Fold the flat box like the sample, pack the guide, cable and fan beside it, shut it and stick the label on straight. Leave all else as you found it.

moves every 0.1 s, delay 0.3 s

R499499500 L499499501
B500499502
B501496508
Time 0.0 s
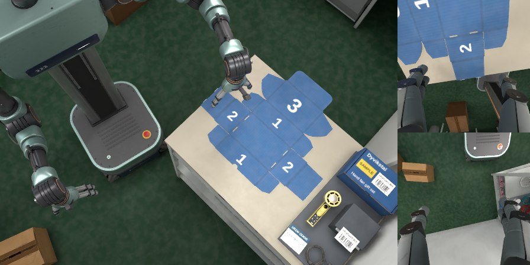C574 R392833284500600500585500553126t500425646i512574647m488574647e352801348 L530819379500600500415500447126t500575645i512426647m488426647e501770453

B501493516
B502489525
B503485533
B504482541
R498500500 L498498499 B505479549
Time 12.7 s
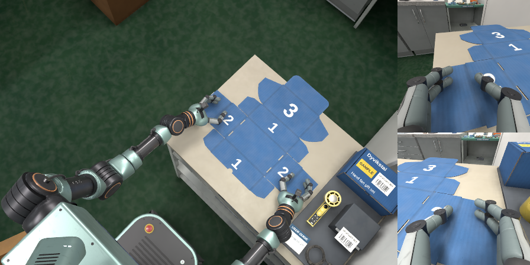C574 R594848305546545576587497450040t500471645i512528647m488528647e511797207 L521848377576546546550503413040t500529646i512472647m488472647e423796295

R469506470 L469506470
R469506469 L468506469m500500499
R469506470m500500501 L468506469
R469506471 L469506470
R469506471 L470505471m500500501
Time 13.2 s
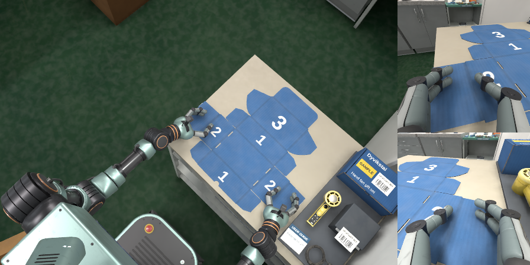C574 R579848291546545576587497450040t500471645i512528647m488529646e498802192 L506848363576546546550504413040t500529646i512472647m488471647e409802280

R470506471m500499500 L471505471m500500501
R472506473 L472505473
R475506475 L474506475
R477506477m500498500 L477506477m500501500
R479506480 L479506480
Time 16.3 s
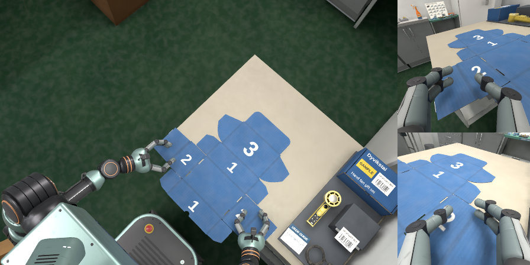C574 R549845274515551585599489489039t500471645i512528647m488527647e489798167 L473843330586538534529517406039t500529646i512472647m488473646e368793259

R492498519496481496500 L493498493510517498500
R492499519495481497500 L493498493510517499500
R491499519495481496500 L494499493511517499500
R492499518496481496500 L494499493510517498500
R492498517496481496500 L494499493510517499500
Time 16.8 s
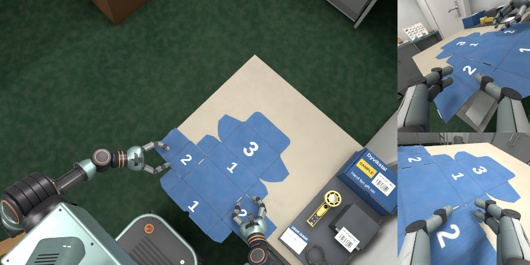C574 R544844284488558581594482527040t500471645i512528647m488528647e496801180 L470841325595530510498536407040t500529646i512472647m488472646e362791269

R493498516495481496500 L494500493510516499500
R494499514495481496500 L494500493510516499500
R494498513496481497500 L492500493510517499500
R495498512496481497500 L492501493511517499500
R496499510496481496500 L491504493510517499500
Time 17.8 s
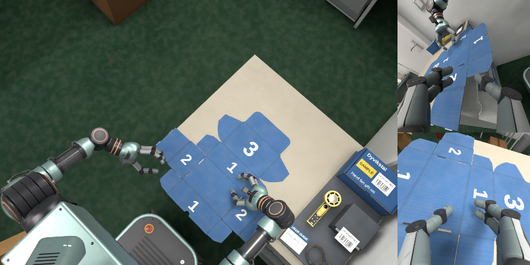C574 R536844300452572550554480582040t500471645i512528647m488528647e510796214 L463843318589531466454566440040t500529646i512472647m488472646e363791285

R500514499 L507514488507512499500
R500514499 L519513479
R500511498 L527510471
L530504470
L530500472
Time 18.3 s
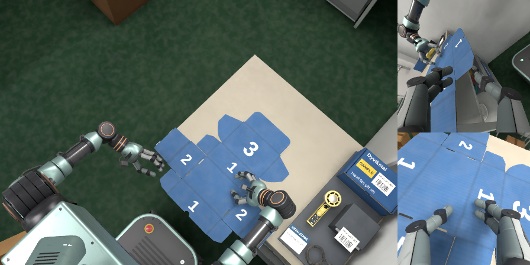C574 R536848301447576538539482590039t500471645i512528647m488528647e513793220 L461849314576537447442576470040t500529646i512472647m488472646e372795288

Rt500497502 L530499472
L524495477500500502500
Rt500497503 L513488488499499503500
Rt500496503 L505482498497498505500
L503481503496497506500
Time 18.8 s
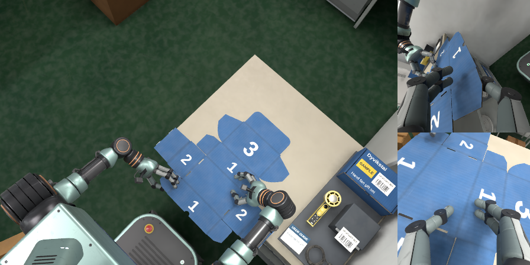C574 R535849300446575538539482590038t500473644i512528647m488528647e514792221 L474852300576537446442576471040t500529646i512472647m488472646e383800275

L504481505496497506500
Rt500496502 L506481506496497506500
Rt500496502 L508481508496497507500
Rt500495502 L509484509496497507500
L511486510496497507500t500498499
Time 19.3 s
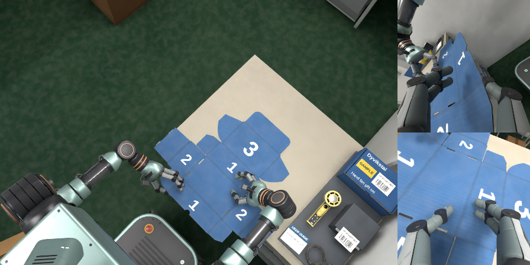C574 R536848300446575538539483590039t500472645i512528647m488528647e514792221 L479844296574541447437570466041t500530646i512472647m488472646e383800272

L513488512497498507500t500497499
Rt500495501 L514490513497498507500t500496499
L515493514497498508500
Rt500494501 L515496514498498508500t500496499
L516498514499499507500t500496499
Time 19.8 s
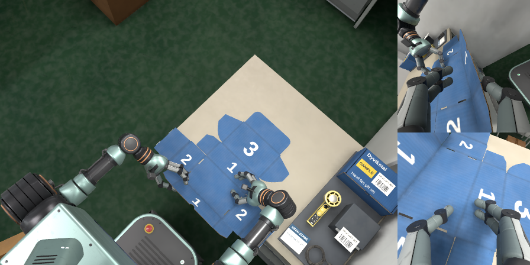C574 R536848301446575538539483590039t500472646i512528647m488528647e514792221 L484836301571547448431559458042t500531646i512472647m488472646e387801275

L516501513501500506500
L515504513502502505500t500497500
Rt500494502 L515507512503503505500
L514509511504503505500
L513511509504503504500
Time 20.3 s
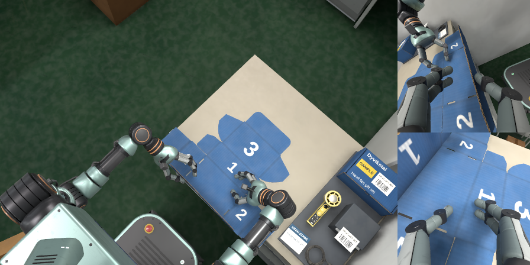C574 R536848301446575538539483590039t500471645i512528647m488528647e514792221 L490834307567553448426549454040t500529645i512472647m488472646e398802281

L512514508504504504500t500500501
L509512506503504503500t500501501
Rt500494503 Lt500502501
Lt500503500
hold
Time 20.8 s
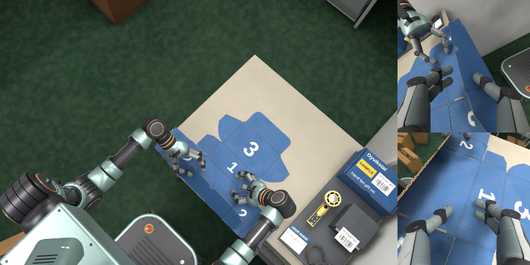C574 R536848301446575538539483590039t500471645i512528647m488528647e514792221 L498840313558562448419545462037t500526645i512472647m488472646e409801286

Rt500493502 L504498502500499502500t500504500
L508490504498497507500t500504501
Rt500492502 L511484506496495510500t500503501
L512483506494493510500
L510487503495493507500t500499500
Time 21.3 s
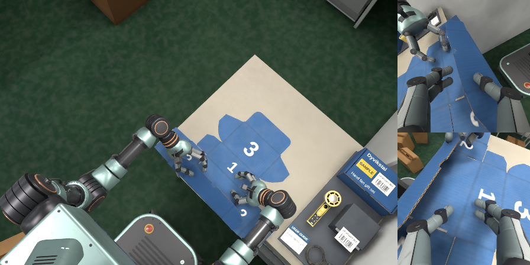C574 R536848301446575538539482590039t500472646i512528647m488528647e514792221 L499840313556564447417543464039t500528645i512472647m488472646e412800287

L505494501497496503500
Lt500498500
hold
Rt500493501 Lt500497499
hold
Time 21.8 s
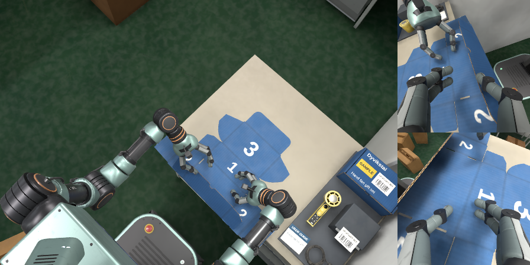C574 R536848301446575538539483590040t500471646i512528647m488528647e514792221 L503834316552568448416528454042t500532646i512472647m488472646e419799289

Lt500497499
L501501501
hold
hold
L501500500
Lt500499500
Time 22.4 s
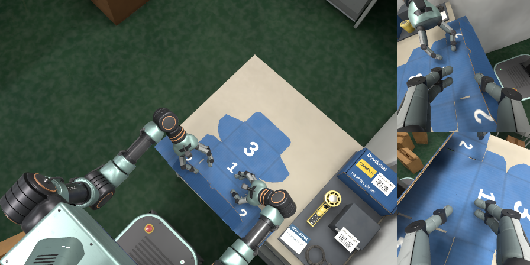C574 R536848301446575538539483590040t500471645i512528647m488528647e514792221 L503834316552567447416528453040t500529645i512472647m488472646e418799289

Rt500494502 L502499500500500501500
L505496501497496504500
L508492502495493506500
L506494501496494505500
L503497500
Lt500501500
Rt500494503
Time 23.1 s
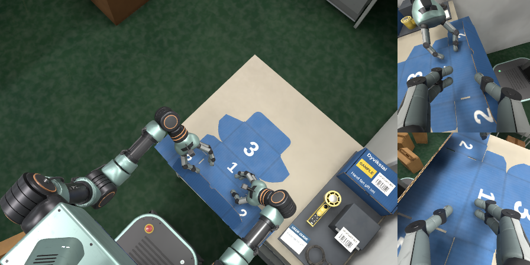C574 R536848301446575538539483590040t500471645i512528647m488528647e514792221 L505833316551568447418522448039t500528645i512472647m488472646e420798290

hold
Rt500495503
hold
Rt500494502 L500501500
L500511497500495501500
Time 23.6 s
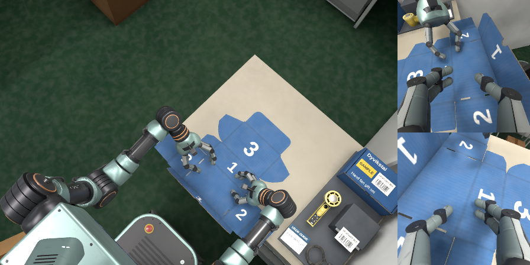C574 R536848301446575538539483590040t500471646i512528647m488528647e514792221 L506832316551568448418520446040t500529645i512472647m488472646e421798290

Rt500494501 L500525493500488503500
L499530491500486504500
L498526493501488504500
L498521496501493502500
R500510498 L498518498
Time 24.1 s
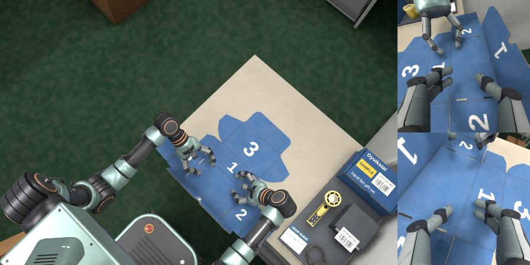C574 R536848301446575538539483590040t500471646i512528647m488528647e514792221 L505839315555569453424518437040t500529645i512472647m488472646e419799286

R501501497500502500500 L499517499
R503490497499504502500t500495501 L500514500
R505482496498507505500 L500508499
R507480495497511508500t500501500
R510483494495515512500t500504499 Li500501499m500501500
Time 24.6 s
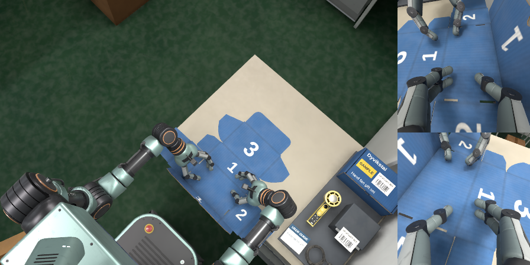C574 R536848301446575538540484590040t500470646i512528647m488528647e514792221 L505848313557571458429516431040t500529645i512472647m488472646e416801281

R514486494493517515500 Lt500497500i500504499m500504500
R517488494492518516500 Lt500495499i500505499m500505499
R519490492492519516500
R519492491492519516500 Li500502500
R520493490492519517500 L499506500t500497500m500504500
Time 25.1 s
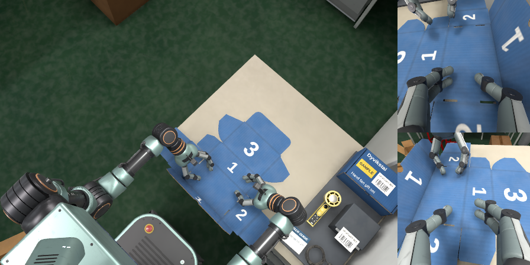C574 R541839298442568545563502578041t500470646i512528647m488528647e518792217 L505849313557571458429516431039t500529645i512474646m488472646e416800281

R521495491492518516500 Li500499500m500503500
R521498491492518516500 Lt500499500i500498500m500502500
R523500490492519516500 Lt500499501
R526501488492519516500 Lt500500501i500498501m500501501
R527501488492519516500
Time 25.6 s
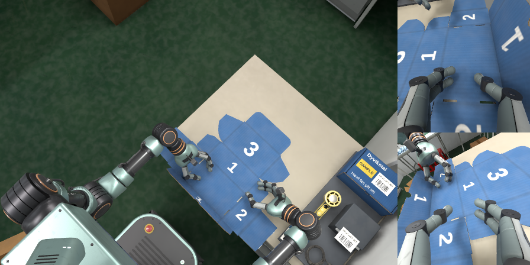C574 R552835293440558555580533551040t500470646i512528647m488528647e526790211 L505849313557571458429516431036t500528644i512477646m488473646e416800281

R526501488492519516500
R520503491492519515500 L499506499503500498500i500499500
R513505494492518515500 L498506498507500494500m500499500
R505514497493516514500 L497506498509500492500t500500501
R500522499494514511500 L497506498509500492500i500499500
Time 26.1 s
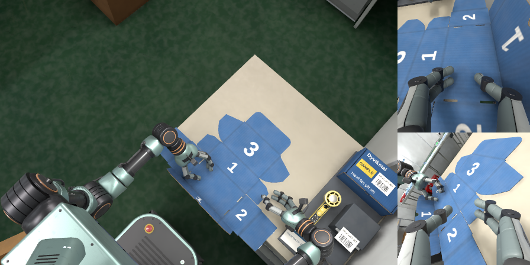C574 R565836287446550567577562516040t500470646i512528647m488528647e533787205 L505849313557571458429516431037t500528645i512474647m488474646e416800281

R499519501496509507500 L498506499510500491500t500501501
R499509502 L498506499510499491500
R491502511500501500500 L499506500507499494500
R479500522
R472500529
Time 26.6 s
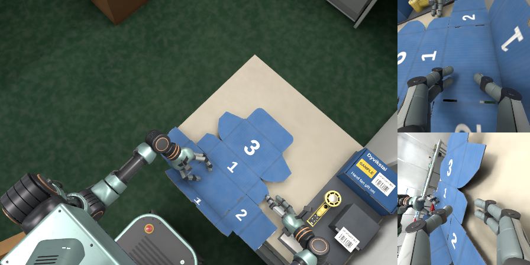C574 R568843286453547575564577492040t500470646i512528647m488528647e533788203 L504848312567567468433536435038t500528645i512473646m488473646e411802275

R471500531
R470500531
R472500529
R480500520 L502507502498500504500
R491499510 L503507503493500509500
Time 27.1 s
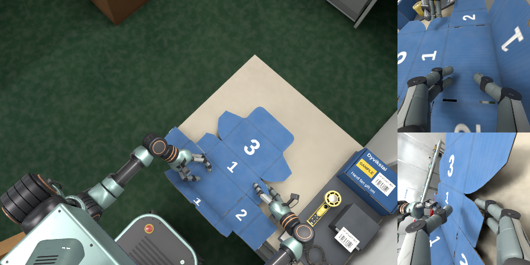C574 R556843299453547575564576492040t500470646i512528647m488528647e526791207 L503848312569566470434540436038t500527645i512473646m488473646e409802273

R496500500503497495500 L504508504489500512500
R494500497507493490500 L503510503488500513500
R492499495508490487500 L502510502492500509500
R492495494508489485500 L500509500497500505500
R492493494508489485500i500494499 Lt500499500
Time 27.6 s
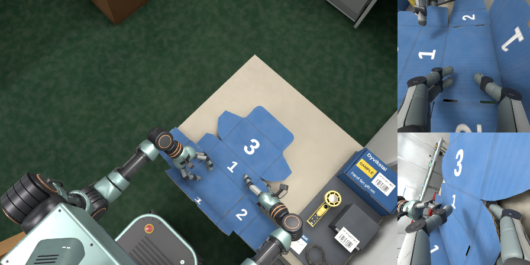C574 R549843305453547575566575494041t500470646i512530647m488528647e520793210 L504848313562569463431526433038t500528645i512473646m488473646e413801277

R493492493508489486500m500499499 Li500501500m500499501
R493493493508489485500i500493499
R494495494508489485500i500493499 Lt500498500m500500501
R494498493507489486500i500493499m500498500
R494499492507489486500
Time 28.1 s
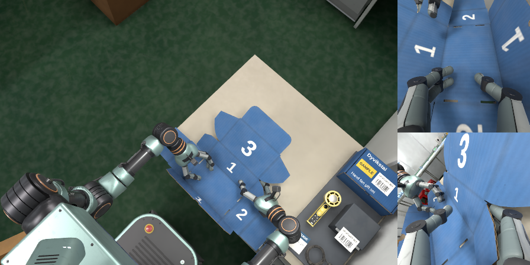C574 R545841302452549573582555518043t500470646i512532647m488529647e517796207 L505849313557571458429516431038t500529645i512473646m488474645e417800281

R494501492508489486500i500494499
R494502492508488486500
R494502493508488486500
R495502493507488486500i500494499
R495504494507489485500i500493498 Lt500499501
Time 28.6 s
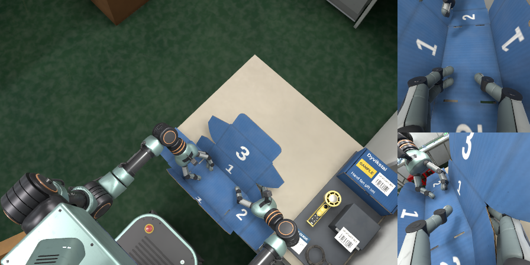C574 R542840298451551570587528541041t500470646i512529647m488528647e514797203 L505849313557571458429516431038t500528645i512474646m488474645e417800281

R496505494507489485500
R496508495507489485500
R496510495506488485500m500501500 Li500499500m500500501
R497507496504492489500m500501500
Lt500501500m500500501
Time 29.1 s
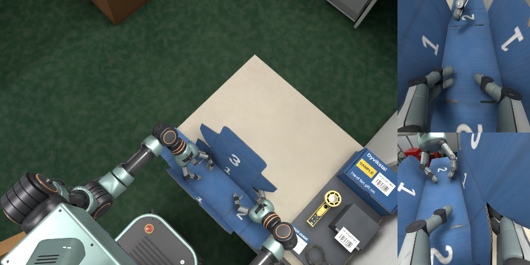C574 R540842294451555568579496561040t500470646i512528646m488527647e512798200 L505849313557571458429516431038t500528645i512474646m488473646e417800281

hold
hold
R500503501502496496500
R500505501505492492500i500495500 Lt500500501
R500506501506491492500 Lt500499501i500501500m500501500
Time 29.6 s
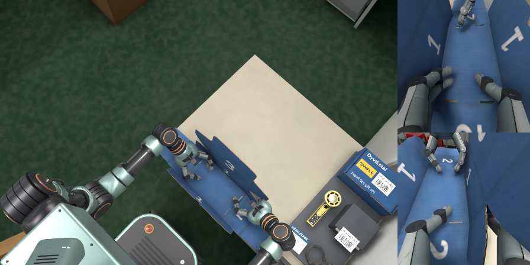C574 R539845292452557566572483567040t500470646i512527646m488528647e511798199 L505849313557571458429516431038t500528644i512473646m488473646e417800281

R499508500505493494500 L498507500
R499510500503496496500 L494498503499500500500
R499512500i500495499 L489490507497500499500
R499509500 L484489512494500498500t500502500i500498500m500499500
R499509499 L478494518491500497500t500502500
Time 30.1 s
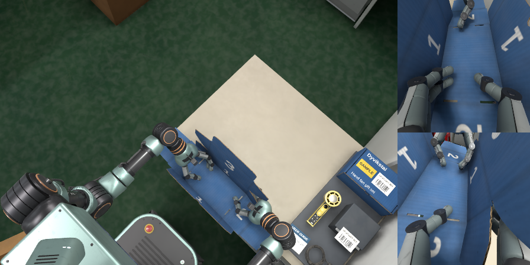C574 R540847293451557565562470573040t500470646i512528647m488528647e512798201 L505849313557571458429515431038t500528645i512473646m488473646e417800281

Ri500496499 L471499525488500497500
Ri500496499 L466500530487501497500
L459501535487501496500
L457501536488500496500
L470500524
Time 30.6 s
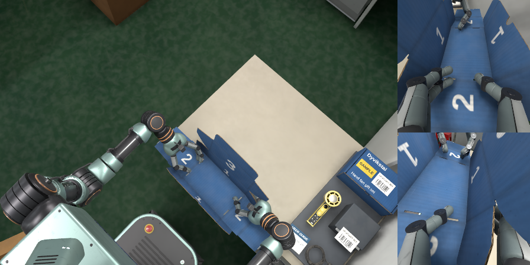C574 R539848293450557565561469573039t500472645i512527647m488528647e512798202 L495846320559563449430508429039t500529645i512472646m488473646e408800292

Rt500498502 L489500509497500500500
Rt500497502i500497499
L502499499500500500500
L501500499
hold
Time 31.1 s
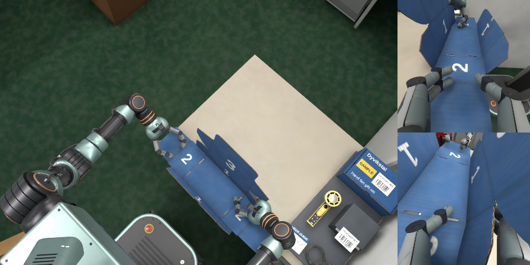C574 R539848293449557565560470574038t500472645i512528646m488528647e513798202 L479846334561551439429500429040t500529645i512472646m488473646e399795306

Rt500496502i500496500 Lm500499500
Lt500512502i500489502m500488502
Lt500536501i500464501m500463501
Lt500557491i500441491m500441491
Rt500495502i500496499 Lt500557481i500445485m500445485
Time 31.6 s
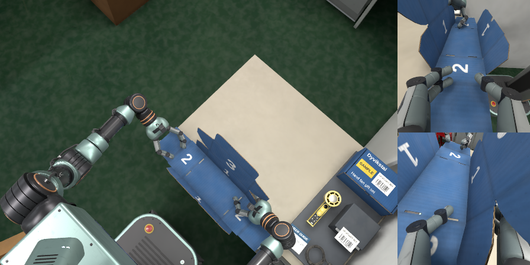C574 R539848293449557565560470574039t500472645i512528646m488528647e513798202 L479846333561551439429500429040t500529645i512472646m488472646e400795306

Lt500538481i500463483m500464484
Lt500520486i500479486m500478486
Rt500495501
Lt500506494m500494495
hold
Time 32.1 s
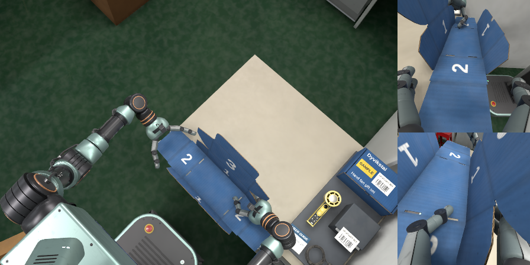C574 R539848293449557565560470574039t500472646i512528647m488528647e513798202 L479846333561551439429500429126t500595632i512406635m488406635e400795306

Rt500495501 L502500499t500496503i500505503m500504503
Ri500497499 L507500494499501499500t500488510i500513508m500513508
Rt500495502 L513500488t500488510i500513508m500513508
L517500484498502499500t500488509i500512508m500511507
Rt500494502 L516500485498502498500t500489509i500512508m500510507
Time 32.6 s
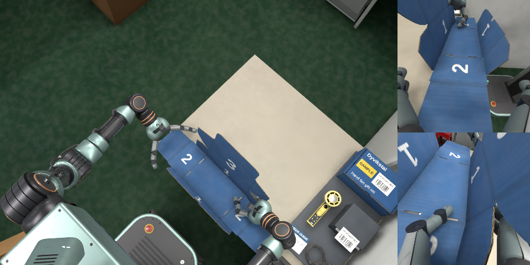C574 R539848293449557565560470574039t500471645i512528647m488528647e513798202 L480846333561551439429500429126t500600627i512402631m488400630e400795306

L510500491t500489508i500512508m500512508
L504500497t500488507i500512506m500513507
Lt500486504i500498499m500513505
Lm500512503
Lm500511501
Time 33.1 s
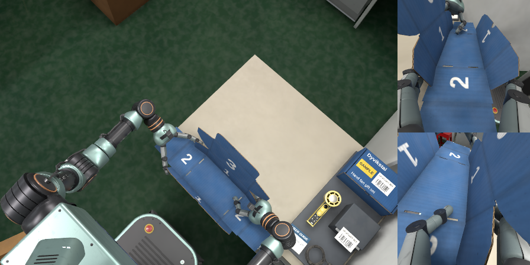C574 R539848293449557565560470574039t500471645i512528646m488528647e513798202 L486846327561548437428500431126t500582642i512420644m488419643e405796303

Lt500499500m500501500
Lt500499500m500498500
Lt500495500
L501500499t500490500
L503500497t500494501i500502501m500503501
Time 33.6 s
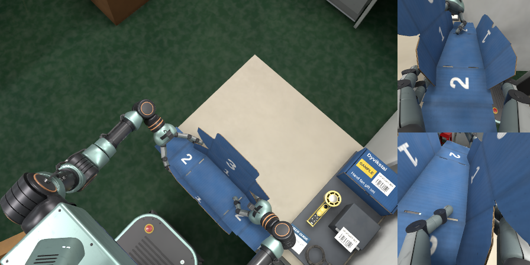C574 R539848293449557565560470574039t500471645i512528646m488528647e513798202 L486846327561548437428500431126t500570645i512417642m488431646e405796303

Rt500493502i500498500 L504500496499500500500t500496503i500509504m500511503
L504500496499500499500t500489504i500516506m500520504
L503500496499500499500t500480504i500520507m500523504
L503500496m500516503
L504500497499500499500t500483499i500514504m500513500
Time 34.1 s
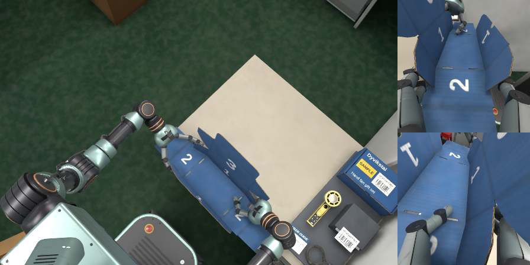C574 R539848293449557565560470574040t500471645i512528647m488528647e513798202 L487846326561547436428500431119t500563647i512422644m488433647e405797302

L504500497499500499500t500490498
L505500496499500499500t500498498i500505502m500503499
L506500494499500499500t500503498i500503500m500499498
L507500492498500499500t500505498i500499498m500497498
Ri500497499 L509500490498500499500t500506498i500497497m500497498
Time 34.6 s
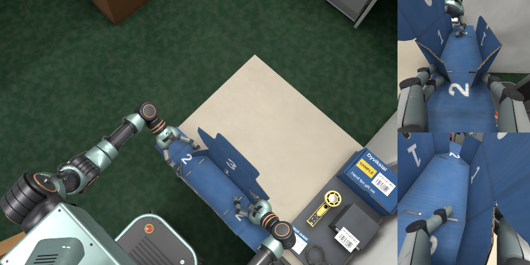C574 R539848293449557565560470574040t500471645i512528647m488528647e513798202 L489846324562545436428500431076t500542648i512441650m488455649e406797302

L511500489t500501499i500500498m500500499
L513500487499500498500t500498499i500502498m500503499
L515500485498500498500t500495499i500504499m500504499
L517500483t500494500i500504500m500505500
L517500483t500494500i500504500m500505500
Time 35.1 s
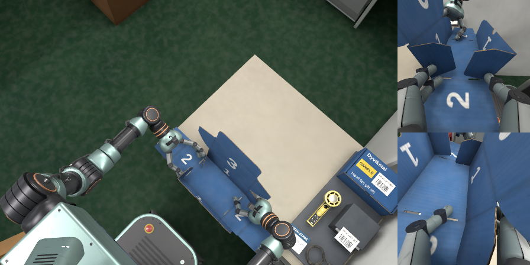C574 R539848293449557565560470574040t500471645i512529647m488528647e513798202 L492846320562543435428500431083t500548646i512442648m488453647e408798300

Rt500493501 L516500483t500494500i500505500m500506500
L510500489t500491499i500508499m500509499
Ri500496499 Lt500490499i500510499m500510499
Lt500489498i500511499m500511499
Rt500494502 Lt500488498i500511499m500511499
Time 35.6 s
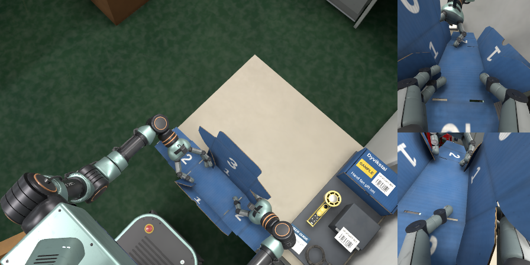C574 R539848293449557565560470574040t500471645i512529647m488528647e513798202 L501846312563541434428500431065t500538645i512450648m488461647e413799294

Li500511499m500509499
Ri500496499 Li500510499m500505499
Rt500495502 Lt500502501i500506500m500499500
L499500501t500506502i500501500m500496501
L489500511t500508502i500498500m500494501
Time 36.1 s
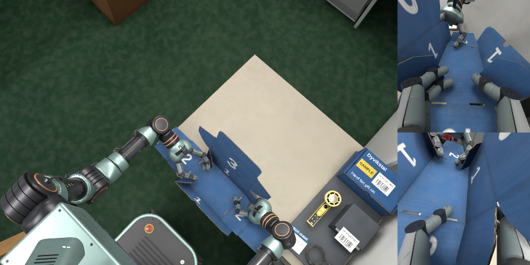C574 R539848293449557565561470574040t500471645i512528647m488528647e513798202 L501846311563541434428500431034t500522643i512466646m488475645e414799293

L476500524501500501500t500510501i500496500m500493501
L468498534501497501500t500511501i500495501m500492501
L466495536500492500500i500495501m500493501
Rt500495502 L465491537499489499500
L465486537499488499500
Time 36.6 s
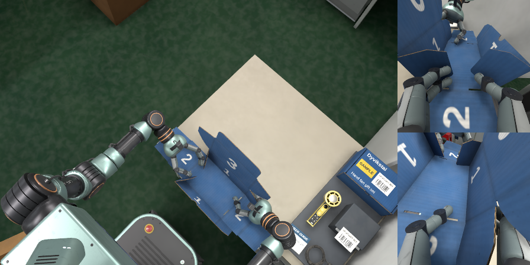C574 R539848293449557565561470574040t500471645i512528647m488528647e513798202 L496846316563542434428500431042t500529645i512469646m488471646e411798297

L476488526500491499500
L491495510
Ri500495499
hold
hold
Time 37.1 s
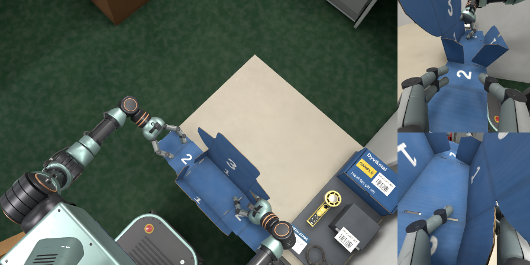C574 R539848293449557565560470574039t500472645i512528646m488528647e513798202 L479841335574541446441500420055t500537645i512464647m488464647e393796304

R499508499502501496500
R499507499504501494500
R499507499504501495500i500496499
hold
hold
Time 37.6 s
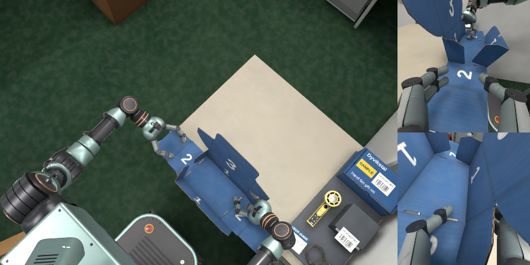C574 R539848293450557566560468573039t500471645i512528646m488528647e512798201 L479841335574541446441500419055t500537645i512464647m488464647e393795304

hold
L481504487503494496500t500506500i500494500m500494500
L463508474506488493500
L452512466507484490500
Rt500496501 L457515468508483488500i500498500
L463521473509481488500
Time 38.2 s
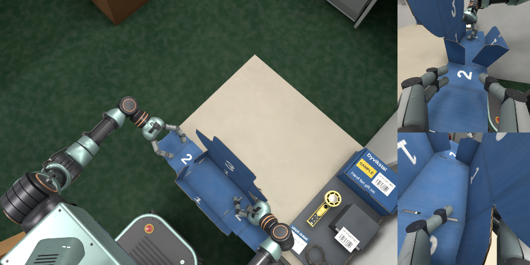C574 R539848293451556567559465573040t500471646i512527646m488528647e511798200 L478842333576540449443503418058t500538645i512463647m488463647e388796302

Ri500497500 L473524480509481489500
L481529486508483490500
L489534492507486492500
L496536497505491494500
L503534502503495497500
